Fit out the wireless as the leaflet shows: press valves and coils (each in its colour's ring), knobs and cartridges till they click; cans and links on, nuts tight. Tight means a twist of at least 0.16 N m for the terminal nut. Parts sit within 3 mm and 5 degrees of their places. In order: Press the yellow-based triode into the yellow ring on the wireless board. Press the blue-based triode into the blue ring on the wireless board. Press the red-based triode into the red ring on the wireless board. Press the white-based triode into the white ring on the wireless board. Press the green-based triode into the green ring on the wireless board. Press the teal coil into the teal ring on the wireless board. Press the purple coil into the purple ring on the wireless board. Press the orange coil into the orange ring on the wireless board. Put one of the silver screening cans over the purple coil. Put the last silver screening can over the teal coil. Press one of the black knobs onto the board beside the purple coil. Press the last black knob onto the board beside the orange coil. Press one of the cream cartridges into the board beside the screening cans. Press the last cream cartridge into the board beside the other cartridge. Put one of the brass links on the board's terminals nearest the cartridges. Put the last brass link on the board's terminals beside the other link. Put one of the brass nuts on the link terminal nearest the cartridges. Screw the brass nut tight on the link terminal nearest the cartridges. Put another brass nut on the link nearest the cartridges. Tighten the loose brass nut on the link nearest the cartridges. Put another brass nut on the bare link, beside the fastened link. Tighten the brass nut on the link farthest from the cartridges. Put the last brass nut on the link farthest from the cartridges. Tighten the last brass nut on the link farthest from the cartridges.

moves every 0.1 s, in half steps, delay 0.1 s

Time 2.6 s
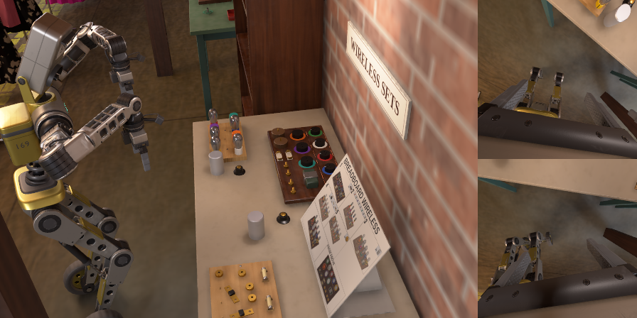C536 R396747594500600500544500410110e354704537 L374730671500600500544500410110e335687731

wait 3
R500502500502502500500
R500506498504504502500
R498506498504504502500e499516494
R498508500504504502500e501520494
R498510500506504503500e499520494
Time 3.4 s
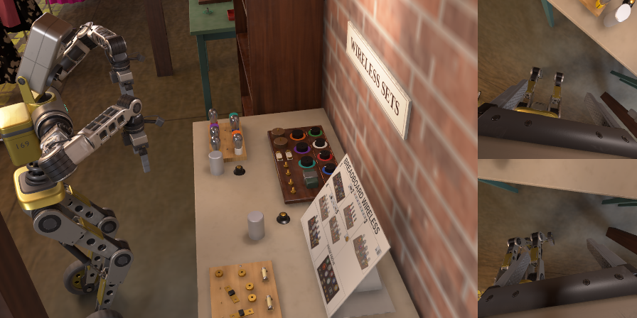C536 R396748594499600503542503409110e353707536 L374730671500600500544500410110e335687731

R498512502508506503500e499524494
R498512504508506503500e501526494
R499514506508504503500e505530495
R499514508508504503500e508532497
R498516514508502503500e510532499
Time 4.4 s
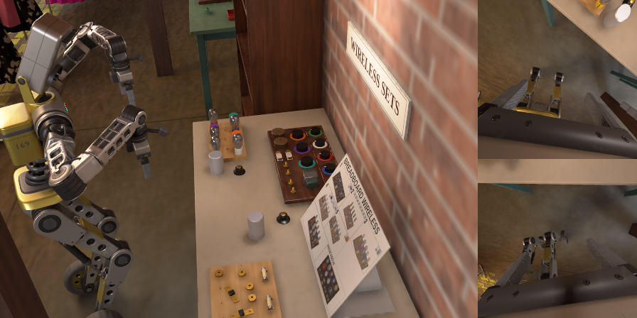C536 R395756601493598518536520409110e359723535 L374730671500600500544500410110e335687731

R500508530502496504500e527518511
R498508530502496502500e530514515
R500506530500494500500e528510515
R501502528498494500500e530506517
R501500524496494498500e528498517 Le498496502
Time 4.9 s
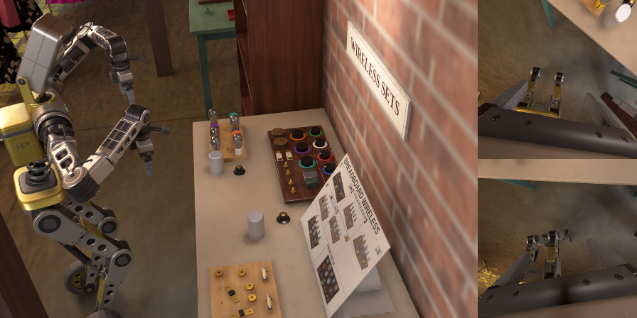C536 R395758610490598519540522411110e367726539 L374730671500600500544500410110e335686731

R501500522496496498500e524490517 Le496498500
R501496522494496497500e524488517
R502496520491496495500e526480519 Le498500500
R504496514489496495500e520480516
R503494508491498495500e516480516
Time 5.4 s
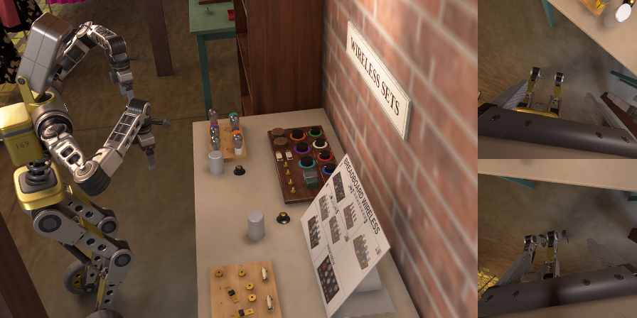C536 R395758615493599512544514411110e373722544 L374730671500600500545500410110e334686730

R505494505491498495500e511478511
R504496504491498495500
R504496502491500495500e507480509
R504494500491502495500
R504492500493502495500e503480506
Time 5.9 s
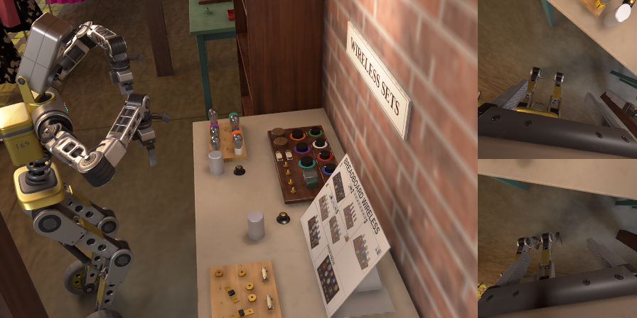C536 R397756615497600504545505411110e376717547 L374730671500600500544500410110e334686730

R502496500496500496500e500482504
R502498498496500498500e500488502
R502498498498502498500e500492504
R502498500498502498500
hold
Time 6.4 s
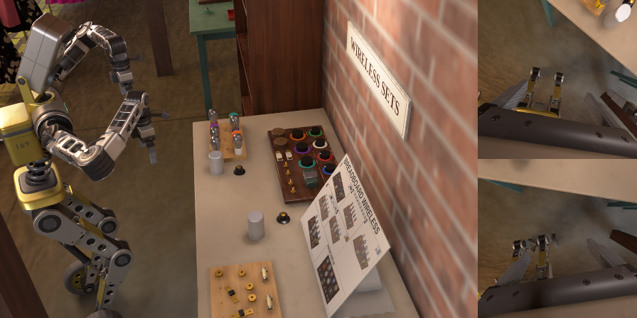C536 R397755615500600500544500410110e376714547 L374730671500600500544500410110e334686730

hold
hold
B502500495
B507500485
B513500473
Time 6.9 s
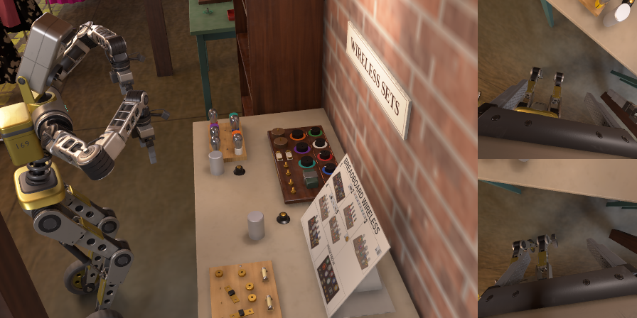C536 R398755613500600500541500409110e375714546 L376730670500600500542500409110e337686730

B518499462
R500500498 B522499452
L502500498 B526499444
B530498437
B533498431
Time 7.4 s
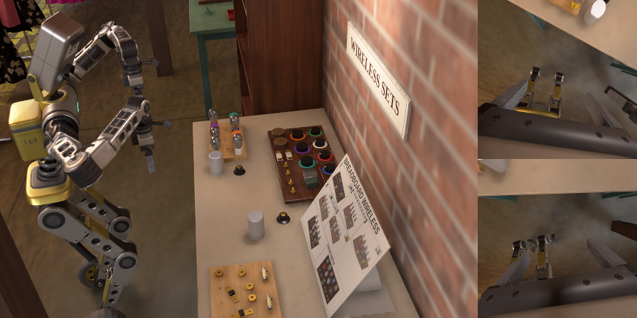C536 R402755596500600500521500402110e366714537 L393730656500600500522500402110e364686724

R501502497 B534498426
L499500498 B535498424
B535497424
B535497425
B534498428
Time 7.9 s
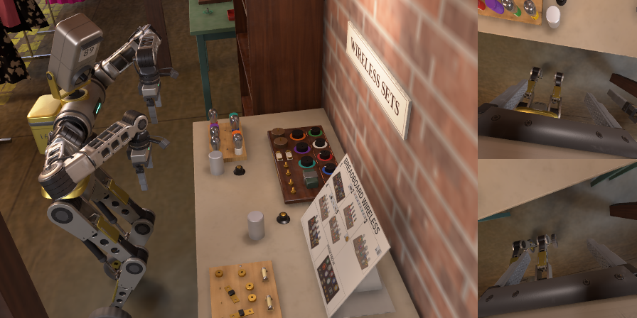C536 R401755573500600500492500400110e350714526 L410730633500600500493500400110e402686706

B531498433
B528498439
B525499447
B520499456
L500500503 B515499466
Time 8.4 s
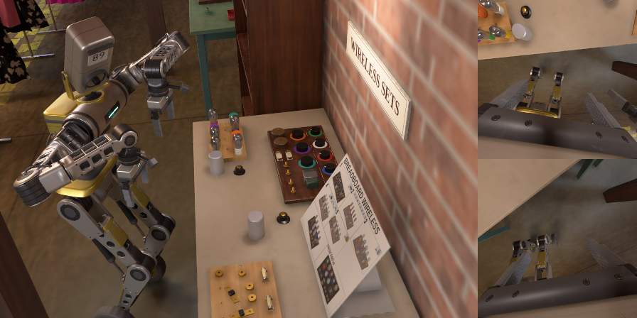C536 R396755557500600500472500404110e336714521 L418730614500600500472500404110e426686685

R499498501 B511500477
R502500501 B506500489
R503500503 L502500504 B505500502
B511500518
B523501534
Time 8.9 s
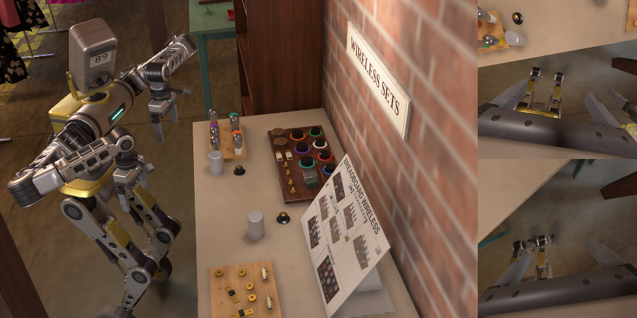C536 R399755555500600500471500404110e338714520 L420730612500600500471500404110e432686683

R507500501500498500500 B534502548
B543502558
B547502565
L501500501 B547503567
B545503564
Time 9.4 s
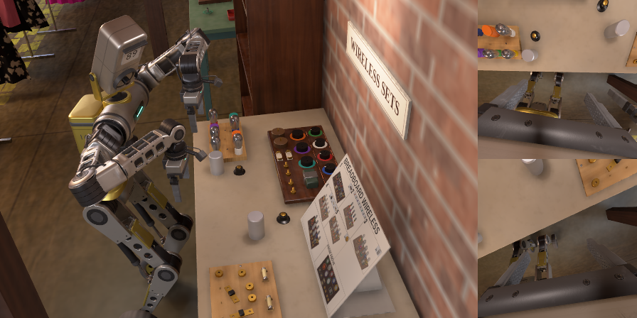C536 R442755566500600500494500400110e390714518 L450730626500600500494500400110e445686697

B540502556
B531502544
B521501530
B509500514
R496500497 L498498496 B501500508
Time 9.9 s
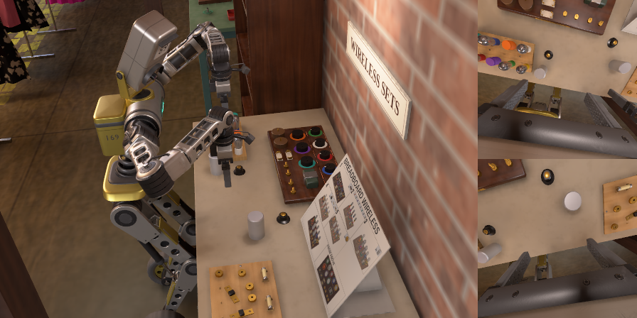C536 R469755578500600500509500400110e424713523 L468730639500600500508500400110e452686709

B499500515
L498500501 B499500529
R504500503 B500500542
B501500553
R501500502 B501500562
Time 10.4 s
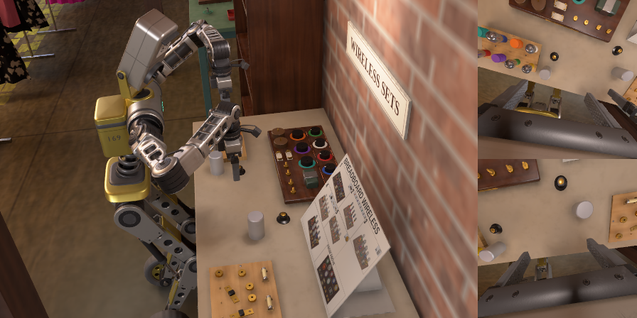C536 R477755592500600500523500403110e438714529 L467730652500600500523500403110e443686717

L501500502 B500500568
B500500572
B500500573
B500500572
B500500568
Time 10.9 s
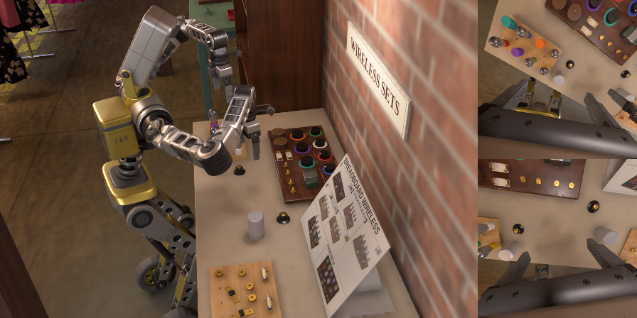C536 R488755620500600500549500413110e468713549 L462730675500600500549500413110e421686731

B500500561
B500500553
B500500543
B500500531
R500500498 L500500498 B500500517
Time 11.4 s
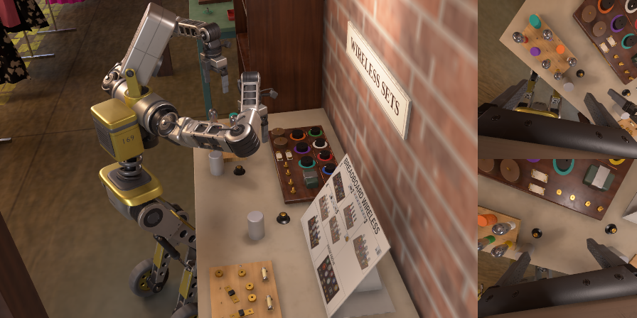C536 R491755638500600500563500422110e485713567 L456730688500600500562500422110e405686737

R498500496 L502500498
hold
R500500500 L500500498
hold
hold
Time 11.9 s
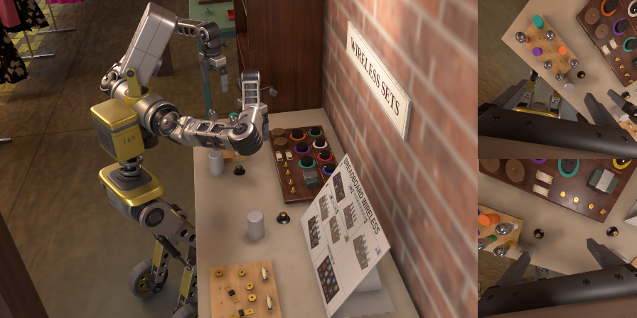C536 R491755638500600500563500423110e485714567 L456730688500600500563500422110e404686737

L500500500
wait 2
R493506513500512500460 L491506513
R481512530500528498460 L477512530
R464522555500548496463 L458520552
R452530571502568496500 L444526571
R441534578502576496500e527452583 L437530580
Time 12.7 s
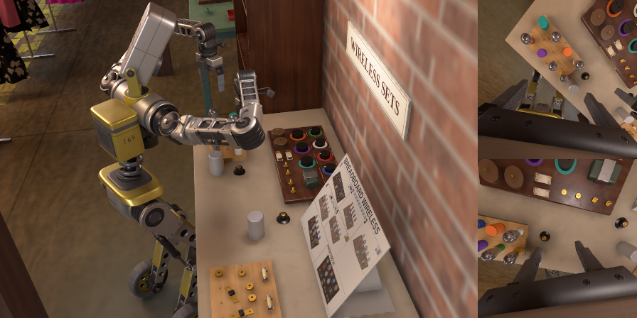C536 R484760649503600500532499405058e490708577 L448734698500600500563500422110e396689748

R435534578503580494500e523446601 L435532582e423524564
R430534573501582494500e516450612 L435532582e417526560
R426536571500580496500e509456624 L435532582e414532553
R423536566500580496500e496462628 L435532582e411538547
R421534562500580496500e484468629 L435532582e407540538
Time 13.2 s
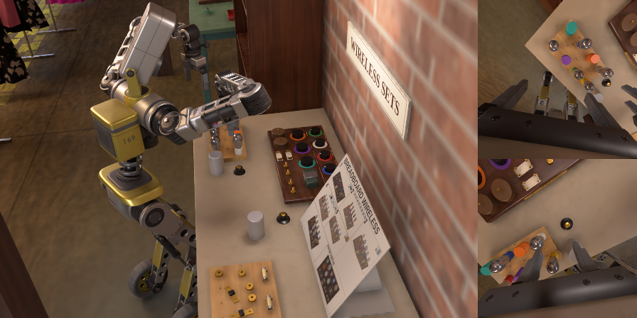C536 R467769667507600497465499406058e493695610 L432742719501600500563499422110e372698764

R426532552498574496500 L433532581
R435526545498562498500 L431532577
R454518533500544500500 L428532575
R472512519500528500500 L426530573
L424532568
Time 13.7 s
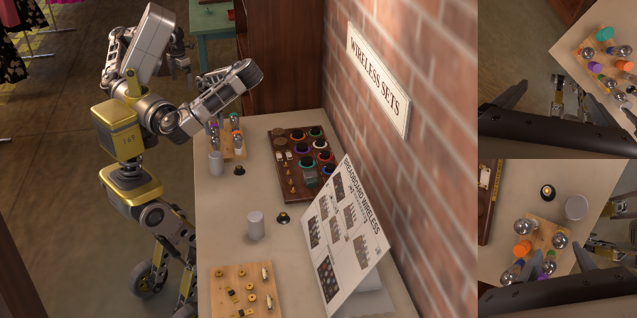C536 R450776679506599491420500440058e488692633 L412752741501600500563499422110e344712769

R498500502 L421532566
L417532562
R500500500500500500500 L415530557
L420528550
L431524541
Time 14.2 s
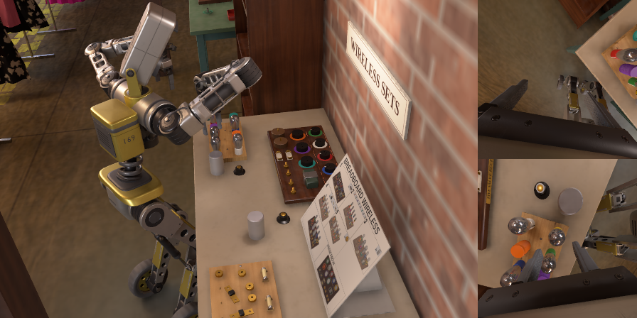C536 R449776680506599491418500442058e488692634 L390760758501600500563499422110e317724761

L451516527
L470508517
L487504509
hold
L500500500
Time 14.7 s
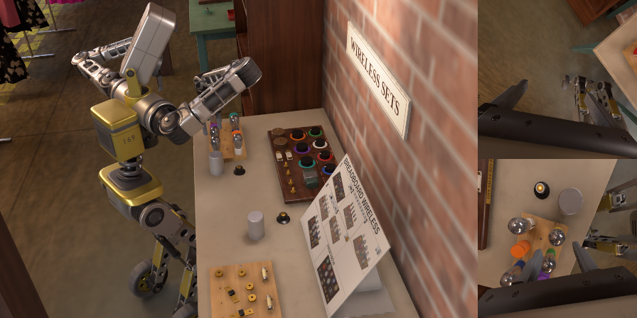C536 R449776680506599491418500442058e488692634 L380764764500600500563500422110e310727756

hold
hold
R503514492
R507532487
R509552487
R507562489e506524515
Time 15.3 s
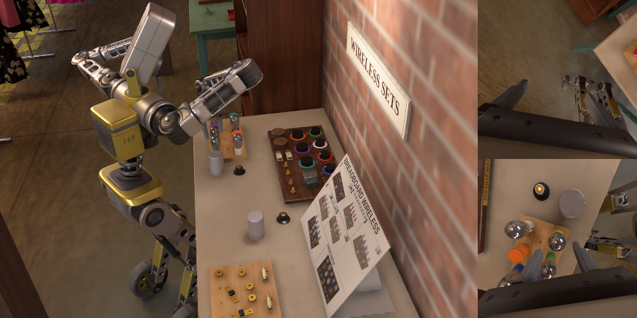C536 R450783678506599491418500442058e489695634 L380764763500600500563500422110e311727756

R503552492
R500532496
R500516498
hold
hold
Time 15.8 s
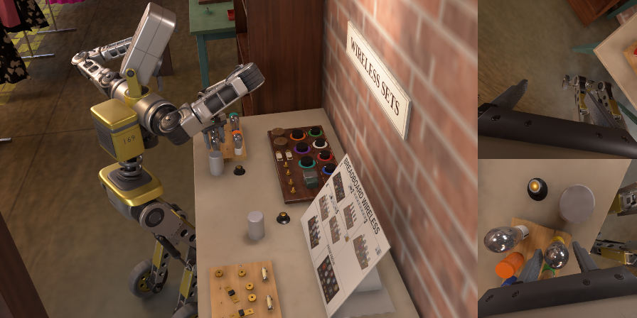C536 R451791676506599491419500442058e490698637 L380764764500600500563500422110e311727756

R500500502502500498472
hold
R500500500500500500500
hold
hold
hold
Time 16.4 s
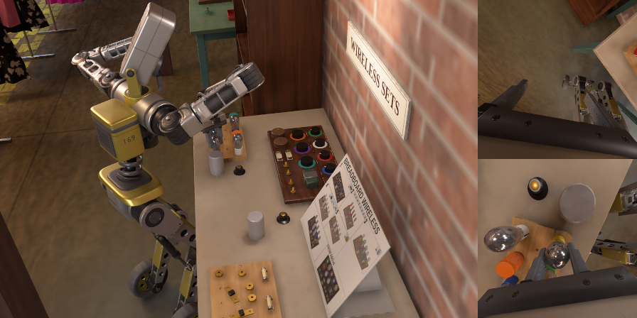C536 R451791677506599492419501442039e490698637 L380764764500600500563500422110e311727756

R500482500
R504464498
R515440492
R532426481
R558438468
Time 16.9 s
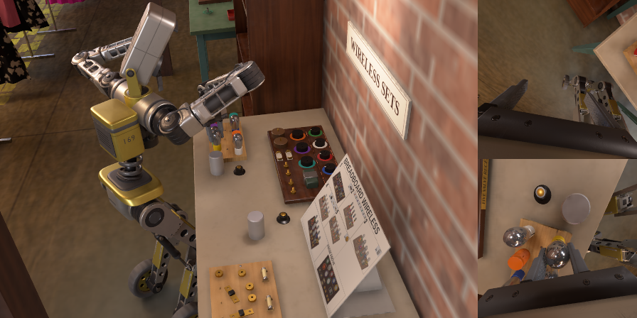C536 R454779675506599492419501442039e490693627 L380764764500600500563500422110e311727756

R579462458e515496401
R589482453e513510401
R594492452e510522405
R594496450e506528410
R594498450
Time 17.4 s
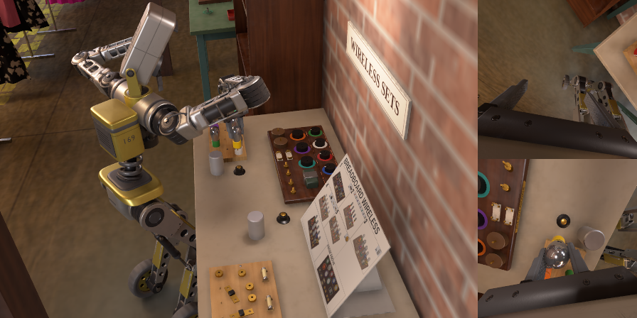C536 R478773662506600492419500442039e494697600 L380764764500600500563500422110e310727756

R594498450e500546422
R596498450
R596500450
R596500452e493540451
R594498452
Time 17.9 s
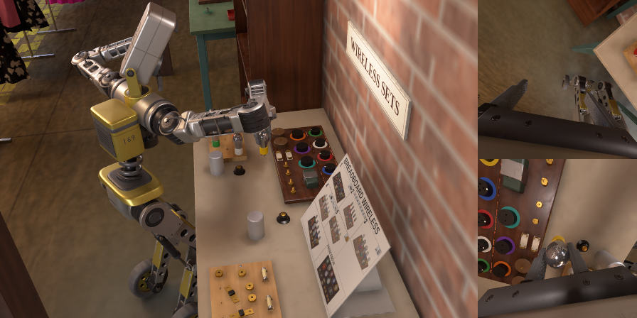C536 R504773648506600492419500442039e492708581 L380764764500600500563500422110e310727756

R594498450
R596498450
R594498450
R594498452
R596496452
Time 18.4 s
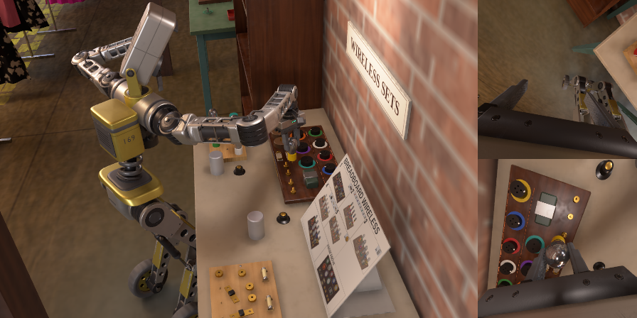C536 R530772634506600492418500442039e491713576 L380764764500600500563500422110e311727756

R594496452
R594498452e510494521
R596498452
R591500455500500498500
R576518464
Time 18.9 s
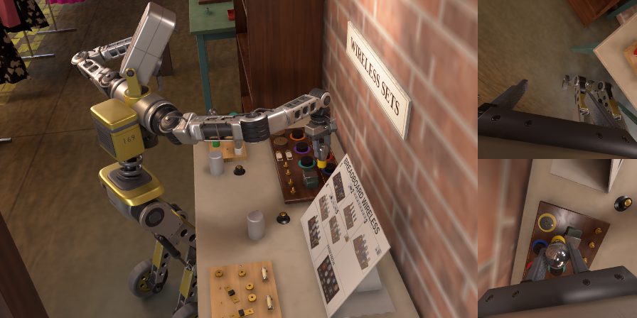C536 R558772619506600492418500442039e494713583 L380764764500600500563500422110e310727756

R557534474
R532536487
R510528499
R502514502
R500504502
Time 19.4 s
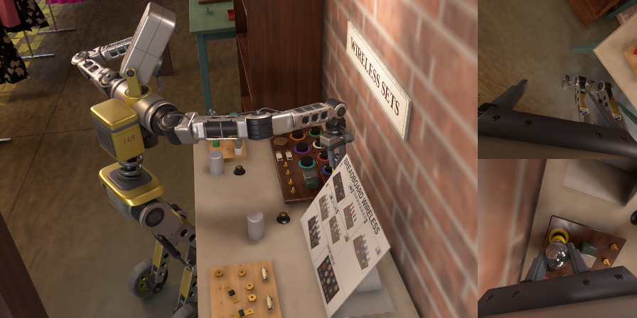C536 R564779616506599492418501442039e497717588 L380764764500600500563500422110e310727756

hold
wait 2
R498502502
R498504502
R498506502
R500510502
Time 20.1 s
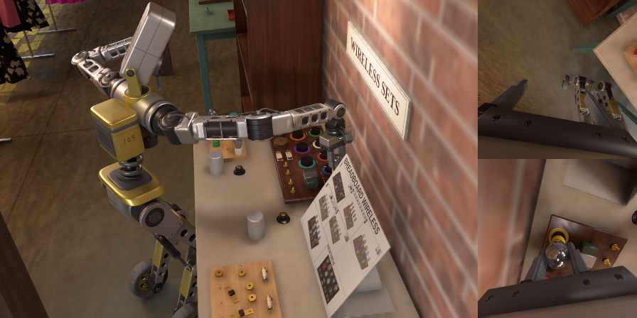C536 R564780617506599492418501442039e497717587 L380764764500600500563500422110e311727756

R500512500
R500510500
R500510500
R500510500
R500510500
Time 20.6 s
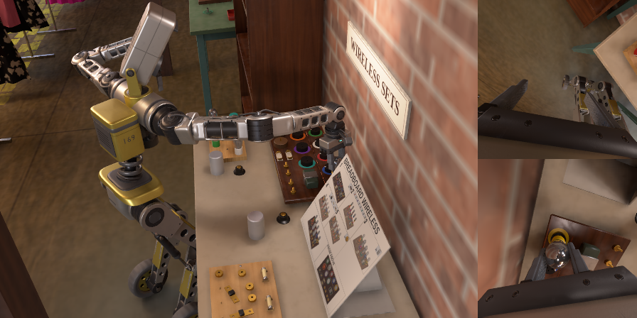C536 R563783617506599492418501442039e497718588 L380764764500600500563500422110e311727756

R500510500
R500512500
R500512500
R500514500
R500520500
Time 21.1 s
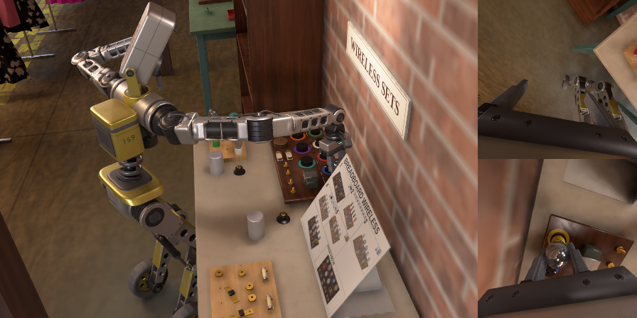C536 R563785617507599492418501442039e497719588 L380764764500600500563500422110e311727756

R500524500
R500528500
R500532500
R500536500
R502504500500500502500
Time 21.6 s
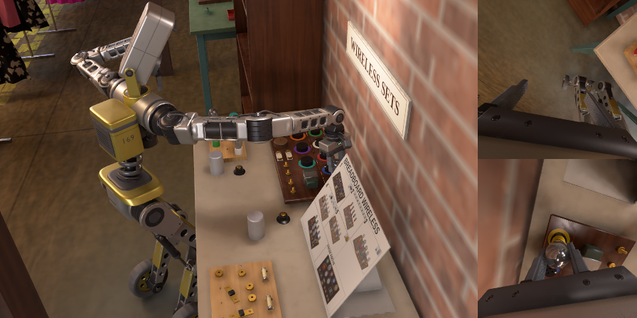C536 R564785617508599493418502443038e497719588 L379764764501600500563500422110e311727756

hold
hold
hold
hold
hold
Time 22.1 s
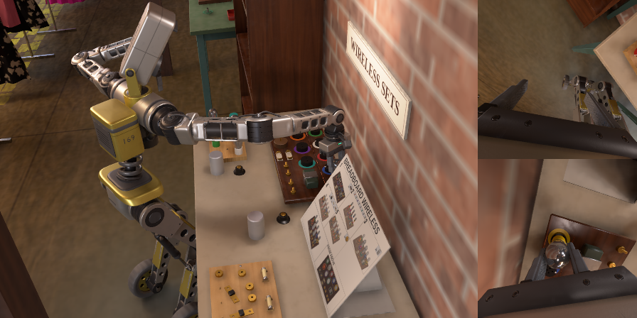C536 R564785617507599493418502443038e497719587 L380764763500600500563500422110e311727756

R500500500
R500496500
R500494500498500502500
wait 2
R500500500500500500500
hold
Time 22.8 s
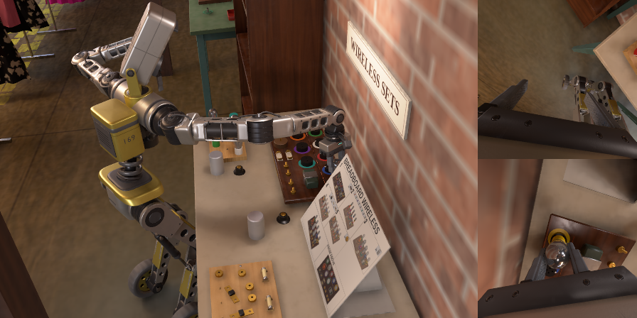C536 R564785617507600493418502443038e497719587 L380764764500600500563500422110e311727756

hold
hold
R500500500500500500514
hold
hold
hold
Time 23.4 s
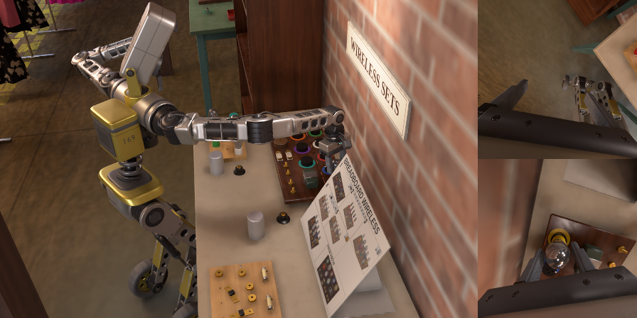C536 R564785617508600494418503443052e497719587 L380764764500600500563500422110e311727756

R500492500498500502500
R498474500496500502500
R493454505498498502506
R482432516
R466430535500494500500
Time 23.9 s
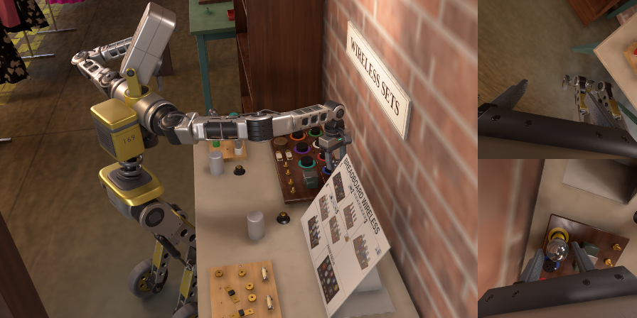C536 R562775619506599492419501442058e496716586 L380764764500600500563500422110e311727756

R444456556500484500500
R430484571498478500500
R426500577498476502500
R423504578500476502500e499488506
R423506578500476502500e502488514
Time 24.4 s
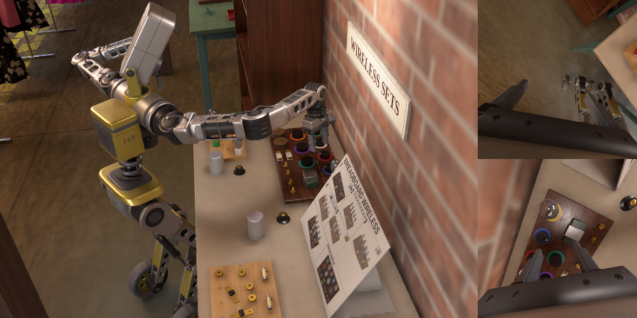C536 R545770635508599492430500429058e495712584 L380764764500600500563500422110e311727756

R423506578500476502500e506488523
R423508580500476502500e507488529
R423506578500476500500e508488537
R423506578500476500500e508488541
R425506579502474502500e509488551
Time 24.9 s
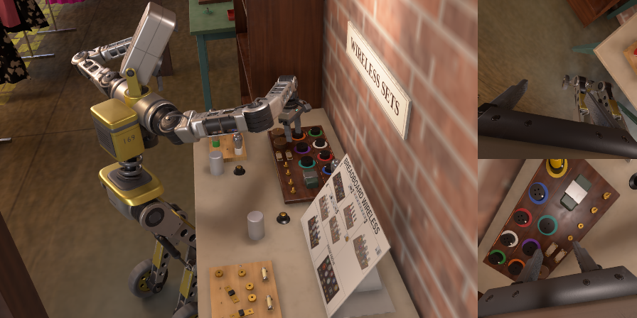C536 R524771657510599494448500415058e497709594 L380764764500600500563500422110e311727756

R425506579500474502500
R423506578500476500500
R423506578500476500500
R423506578500476502500
R423506578500476502500e494488578
